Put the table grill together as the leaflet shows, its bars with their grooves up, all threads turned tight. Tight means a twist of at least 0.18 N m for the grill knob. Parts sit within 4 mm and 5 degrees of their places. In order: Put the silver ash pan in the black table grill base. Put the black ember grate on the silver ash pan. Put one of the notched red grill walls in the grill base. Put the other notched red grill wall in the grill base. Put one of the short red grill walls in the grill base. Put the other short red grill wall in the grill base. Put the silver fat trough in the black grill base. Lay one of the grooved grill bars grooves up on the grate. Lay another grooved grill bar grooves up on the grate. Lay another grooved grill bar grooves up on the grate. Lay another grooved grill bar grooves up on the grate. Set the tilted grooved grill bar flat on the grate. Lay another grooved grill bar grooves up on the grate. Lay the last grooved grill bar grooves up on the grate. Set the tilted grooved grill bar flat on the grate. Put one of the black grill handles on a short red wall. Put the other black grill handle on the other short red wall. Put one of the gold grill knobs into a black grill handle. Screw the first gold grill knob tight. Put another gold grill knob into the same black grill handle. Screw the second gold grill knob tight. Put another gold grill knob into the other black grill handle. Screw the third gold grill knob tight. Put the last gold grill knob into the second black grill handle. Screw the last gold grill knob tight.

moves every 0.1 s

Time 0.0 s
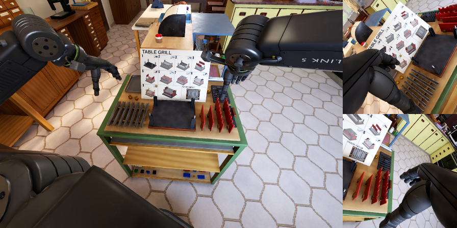C550 R546571340500600500549500587081t513490603i518589604m503590605r489590602l476588586e584511263 L447572345500600500451500413081t513510603i518411604m503410605r489410602l476412586e384560280 E529549

R500499498 L500499498
hold
Li501500500r500509501l500502501
L501499499m501500500r500536496l502520506
Li502500500m502500500r502554473l505545497
R501500499 Lr502545457l506552473
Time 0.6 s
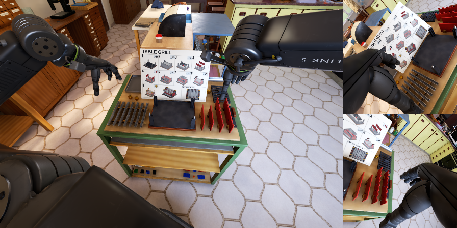C550 R546571340500600500549500587081t513490603i518589604m503590605r489590602l476588586e583510263 L447572345500600500451500413081t513510603i519411604m504410605r489446597l478433591e384560281 E529549

Lr502521461l504534460
hold
Ll500500487
Lr500500498l501500498
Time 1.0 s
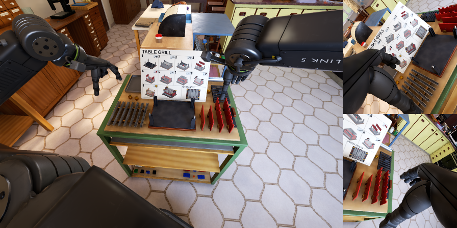C550 R546571341500600500549500587081t513490603i518589604m503590605r489590602l476588586e584511263 L447572346500600500451500413081t513511603i520411604m505410605r491467558l482468552e384560281 E529549

Lr500500498l500500498
Ri501500500r500491501l500498501
Rm501500500r500464495l502480506 Lr500500498l500500499
Ri502500500m502500500r502446473l505455497 Ll500500499
Rr502456456l506448473
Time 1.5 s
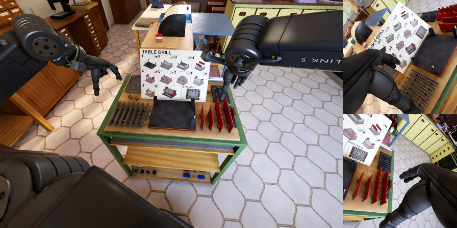C550 R546571340500600500549500587081t513490603i519589604m505590605r490543588l479555589e584511263 L447572346500600500451500413081t513511603i520411604m505410605r491467556l482468550e384560281 E529549

Rl504466460
hold
Rl500500488
Rr500500498l501500498
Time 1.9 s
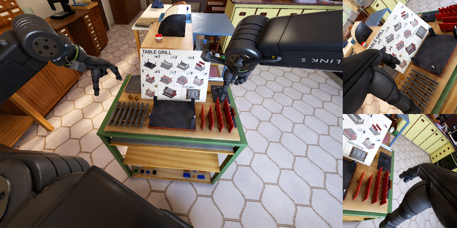C550 R546571341500600500549500587081t513489603i520589604m505590605r491533559l482532553e583511263 L447572346500600500451500413081t513511603i520411604m505410605r491467556l482468550e384560281 E529549

Rr500500498l500500498 B500503499
B500511497
Rr500500498 B501521494
B502531491
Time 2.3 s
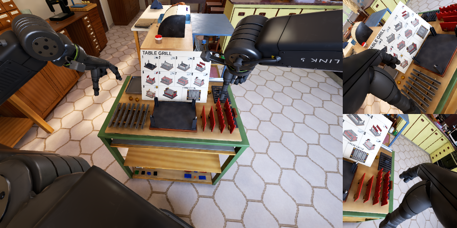C549 R546571341500600500549500587081t513489603i520589604m505590605r491533557l482532551e583511264 L446571346500600500451500413081t513511603i520411604m505410605r491467556l482468550e384560280 E529549

B502541489
Rr500501499 B502549487
B502554485
B503556484
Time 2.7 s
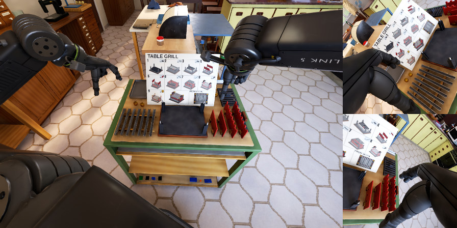C550 R546571341500600500549500587081t513489603i520589604m505590605r491534556l482532551e586511262 L447572346500600500451500413081t513511603i520411604m505410605r491467556l482468550e386560278 E529549

B503557484
B503557485
B502554486
B502548487
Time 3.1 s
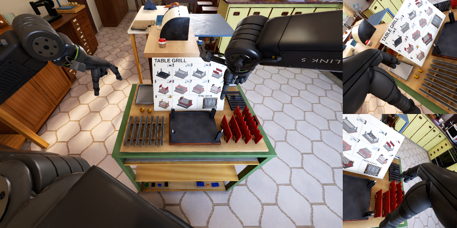C550 R546571340500600500549500587081t513489603i520589604m505590605r491534556l482532551e586511262 L447572345500600500451500413081t513511603i520411604m505410605r491467556l482468550e387560278 E529549

B502540489
B501532491
B501522494
R502499497 B500511497
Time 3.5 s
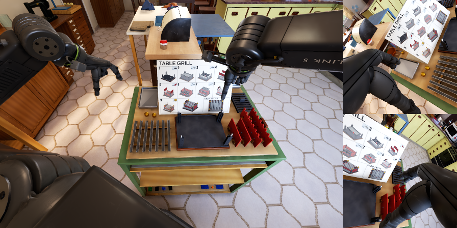C550 R547571340500600500549500587081t513489603i520589604m505590605r491534556l482532551e585510262 L448572345500600500451500413081t513511603i520411604m505410605r491467556l482468550e386560280 E529549

B498506498
B492512496
B485523492
B478534488
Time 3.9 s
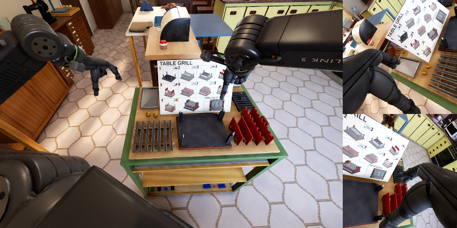C550 R545571340499600500549501587081t513489603i520589604m505590605r491534556l482532551e583510264 L446571345500600500451500413081t513511603i520411604m505410605r491467556l482468550e383560280 E529549

B472543486
B468550484
B466554482
B466555481
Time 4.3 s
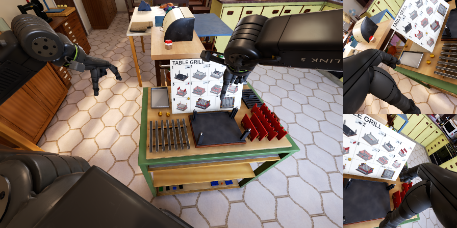C550 R546571340500600500549500587081t513489603i520589604m505590605r491534556l482532551e587510264 L447572346500600500451500413081t513511603i520411604m505410605r491467556l482468550e387560280 E529549

B467553482
B469549484
B473543486
B479534489
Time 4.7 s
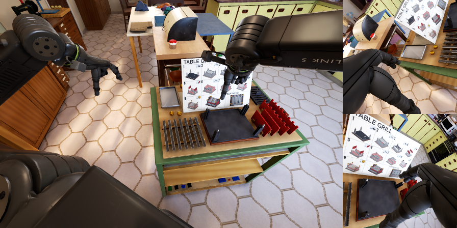C550 R547571341500600500549500587081t513489603i520589604m505590605r491534556l482532551e587511264 L447572346500600500451500413081t513511603i520411604m505410605r491467556l482468550e387560281 E530549

B485523492
B492511496
B498506498
B501511497
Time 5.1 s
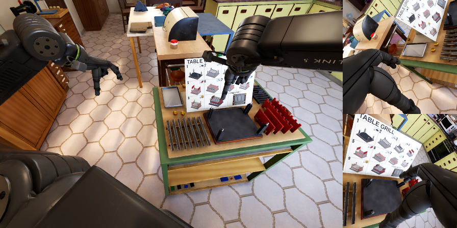C549 R547571341500600500549500587081t513489603i520589604m505590605r491534556l482532551e584511263 L447571346500600500451500413081t513511603i520411604m505410605r491467556l482468550e384560281 E529549

B500522494
B500533491
B500542489
B500549487
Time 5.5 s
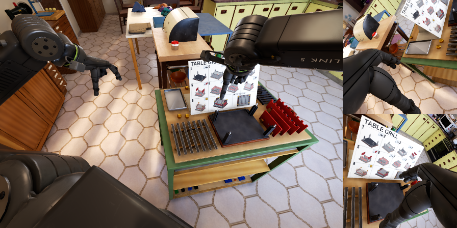C549 R546571341500600500549500587081t513489603i520589604m505590605r491534556l482532551e585511263 L447572346500600500451500413081t513511603i520411604m505410605r491467556l482468550e386560279 E529549

B499554486
B500556485
L501499498 B500557484
B500556485
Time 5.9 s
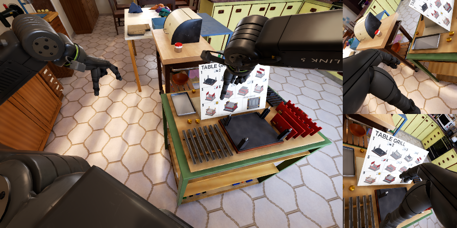C550 R546571341500600500549500587081t513489603i520589604m505590605r491534556l482532551e586511262 L447572346500600500451500413081t513511603i520411604m505410605r491467556l482468550e386560278 E529549

B500553486
B500547488
B500539489
B500530492
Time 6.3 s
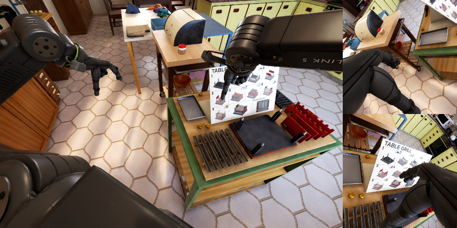C550 R547571340500600500549500587081t513489603i520589604m505590605r491534556l482532551e586510262 L447572345500600500451500413081t513511603i520411604m505410605r491467556l482468550e387560279 E530549

B500519495
B500509498
hold
hold
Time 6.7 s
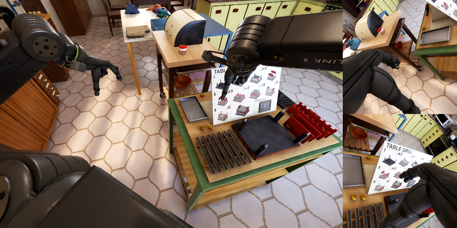C550 R547571340500600500549500587081t513489603i520589604m505590605r491534556l482532551e584510263 L447572345500600500451500413081t513511603i520411604m505410605r491467556l482468550e384560281 E529549

hold
hold
hold
hold
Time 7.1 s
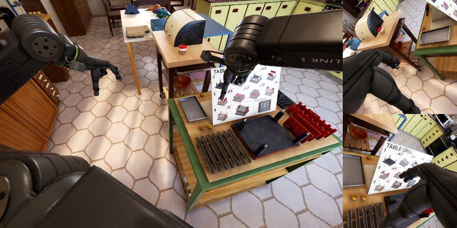C550 R546571340500600500549500587081t513489603i520589604m505590605r491534556l482532551e584511263 L447572345500600500451500413081t513511603i520411604m505410605r491467556l482468550e384560280 E529549

hold
hold
hold
L499500500500500499500
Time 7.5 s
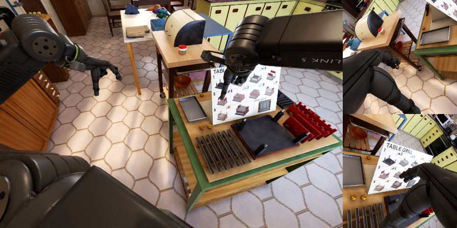C550 R546571340500600500549500587081t513489603i520589604m505590605r491534556l482532551e583511263 L447572345500600500451500413081t513511603i520411604m505410605r491467556l482468550e384560280 E529549

L499502501499500498500
L498505503498500497500e501508501
L498507504497500496500e501511501
L498510507497500494500e502514501
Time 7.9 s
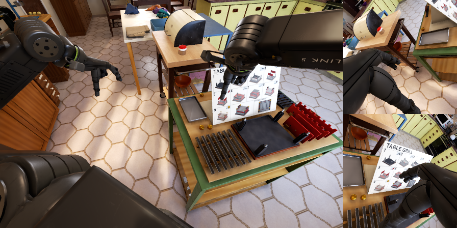C550 R546571340500600500549500587081t513489603i520589604m505590605r491534556l482532551e583511263 L446574347504600497451500413081t513511603i520411604m505410605r491467556l482468550e384562280 E529549

L498514509496501492500e503516501
L499517511496501491500e505520503
L501521512495502490500e506523504
L504524513495502488500e509527506
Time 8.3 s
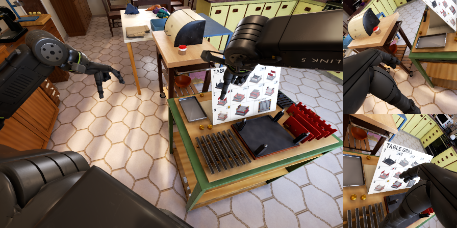C550 R546571340500600500549500587081t513489603i520589604m505590605r491534556l482532551e584511263 L446580351516598491449500414081t513511603i520411604m505410605r491467556l482468550e386569281 E529549

L509528515494503487500e511528509
L515531517494505486500e514530512
L522534517494506486500e517530515
L530535518495508486500e521531519
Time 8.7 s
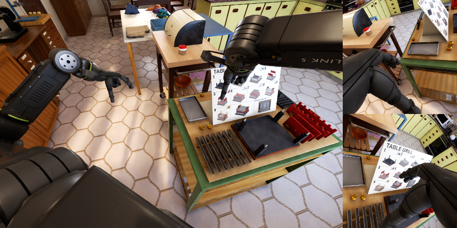C550 R546571340500600500549500587081t513489603i520589604m505590605r491534556l482532551e584511263 L452592357531593482444502417081t513511603i520411604m505410605r491467556l482468550e390579285 E529549

L538535518496509486500e525530523
L546534518496511487500e529528527
L554533516497512488500e532524531
L561530515498513490500e535520534
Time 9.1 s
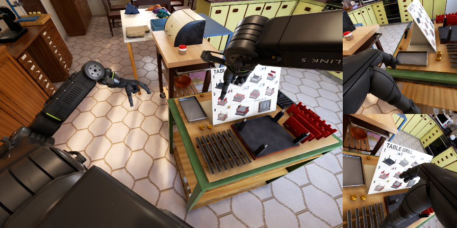C550 R546571340500600500549500587081t513489603i520589604m505590605r491534556l482532551e584510263 L469604364541586471434507425081t513511603i520411604m505410605r491467556l482468550e400588295 E529549

L566527513500514492500e538514536
L569522512502515494500e540508538
L569518510504516496500e541501539
L567514509506516499500e541494539
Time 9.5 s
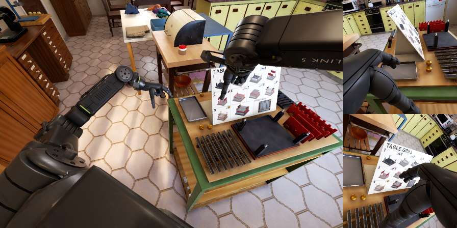C550 R546571340500600500549500587081t513489603i520589604m505590605r491534556l482532551e583510263 L493612368541584464421512440081t513511603i520411604m505410605r491467556l482468550e413591308 E529549

L562511509508515502500e540487538
L556508509509514504500e539481536
L548505511511513506500e536476533
L540501513513512508500e534472530
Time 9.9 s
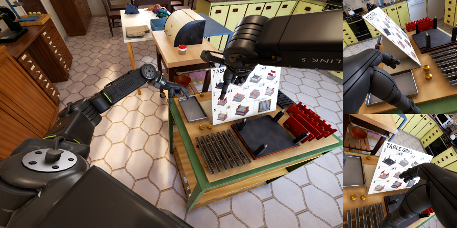C550 R546571340500600500549500587081t513489603i520589604m505590605r491534556l482532551e583510263 L511616372529590466411513456081t513511603i520411604m505410605r491467556l482468550e427586321 E529549

L531498516514510509500e531469527
L524495519515508510500e528467523
L516492521515507510500e525466520
L510490523515505510500e522468516
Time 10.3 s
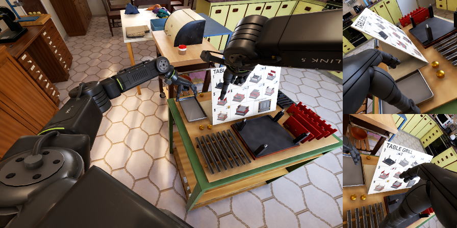C550 R546571340500600500549500587081t513489603i520589604m505590605r491534556l482532551e583510263 L519615380515597480406508468081t513511603i520411604m505410605r491467556l482468550e437574329 E529549

L504488523514504510500e518470512
L500487522513503509500e516473510
L498487520511502508500e513476507
L497488517509501507500e511480505
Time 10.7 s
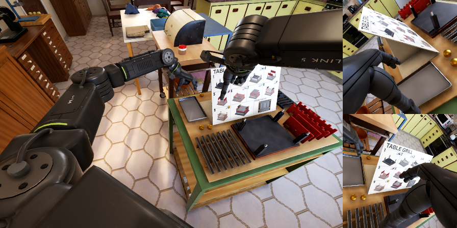C550 R546571340500600500549500587081t513489603i520589604m505590605r491534556l482532551e583510263 L519611388504600494404502472081t513511603i520411604m505410605r491467556l482468550e442564333 E529549

L497490512507501505500e509486504
L498492508505501503500e505490501
L498495504503500502500
L499497501502500501500
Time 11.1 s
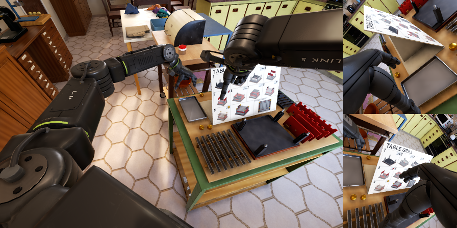C550 R546571340500600500549500587081t513489603i520589604m505590605r491534556l482532551e583510263 L518609392500600499404500473081t513511603i520411604m505410605r491467556l482468550e444560334 E529549

hold
hold
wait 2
L501498497
L501498496
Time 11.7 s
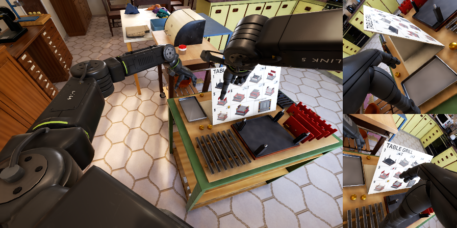C550 R546571340500600500549500587081t513489603i520589604m505590605r491534556l482532551e583510263 L518609392500600500404500473081t513511603i520411604m505410605r491467556l482468550e444560334 E529549

hold
hold
hold
L500512498t500497501i500506501m500503500
L500526498t500491501i500512501m500509500
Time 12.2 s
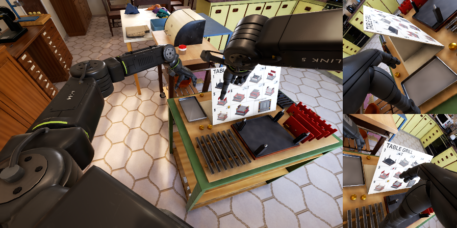C550 R546571340500600500549500587081t513489603i520589604m505590605r491534556l482532551e583510263 L518609392500600500404500473081t513510603i520412605m505411605r491467556l482468550e443560334 E529549

L500541498t500488501i500514501m500512500
L500549499t500488500i500512500m500512500
L500553498t500489500i500511500m500512500
L501554498t500488500i500511500m500512500
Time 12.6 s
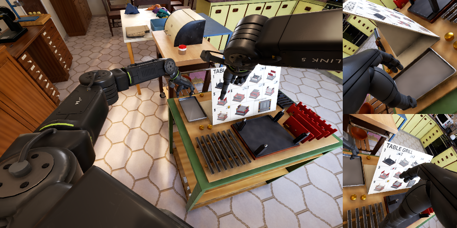C550 R546571340500600500549500587081t513489603i520589604m505590605r491534556l482532551e583510263 L518626391500600500404500473056t513496604i520429606m505425605r491467556l482468550e446568333 E529549

L500549498t500486500i500512500m500512500
L500542498t500488500i500512500m500512500e517520496
L500526498t500490500i500506500m500512500
Lt500491500i500506500m500505500
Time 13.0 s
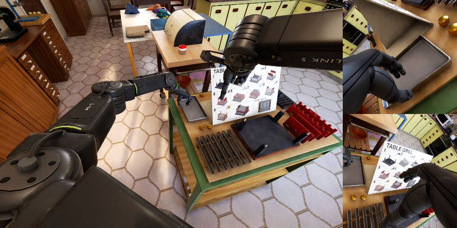C550 R546571340500600500549500587081t513489603i520589604m505590605r491534556l482532551e583510262 L517641391500600500404500473028t513482605i520442606m505440605r491467556l482468550e451575332 E529549

Lt500497500i500504500m500505500
Lt500496500m500503500
Lt500496499i500503499m500503499
Lt501487497i499507498m500507498r500499498l501499498
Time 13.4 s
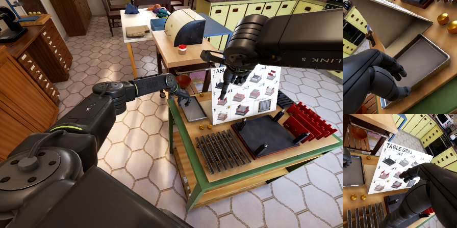C550 R546571340500600500549500587081t513489603i520589604m505590605r491534556l482532551e583510263 L518642391500600500404500473017t513476605i520447605m505445605r491467556l482468550e451576332 E529549

Lt500498500i500501500m500501500r500499500l501500500
Lt500502501i500498501
L501498499r500500501l500500501
hold
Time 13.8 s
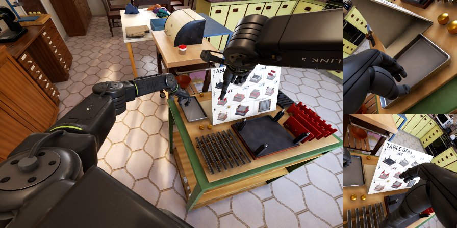C550 R546571340500600500549500587081t513489603i520589604m505590605r491534556l482532551e583510263 L518642391500600500404500473014t513474605i520447606m505447605r492466556l482467550e451576332 E529549

hold
hold
L500507499
L499514499
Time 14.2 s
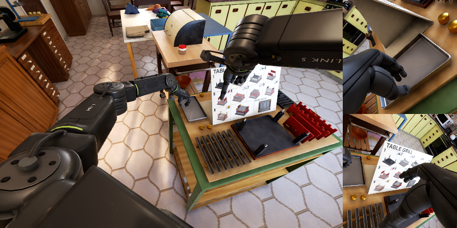C550 R546571340500600500549500587081t513489603i520589604m505590605r491534556l482532551e583510263 L518643392500600500404500473016t513475605i520447606m505447605r492466556l482467550e452576332 E529549

L499519499
L500519498
L500516498
L500513498
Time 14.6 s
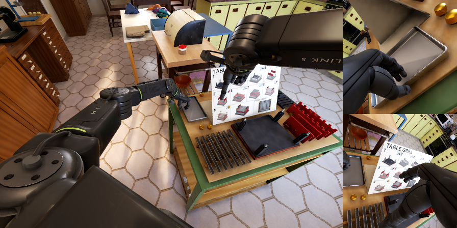C550 R546571340500600500549500587081t513489603i520589604m505590605r491534556l482532551e583510262 L517650392500600500404500473016t513475605i520447606m505447605r492466556l482467550e455580330 E529549

L500508498
L500505498
hold
hold
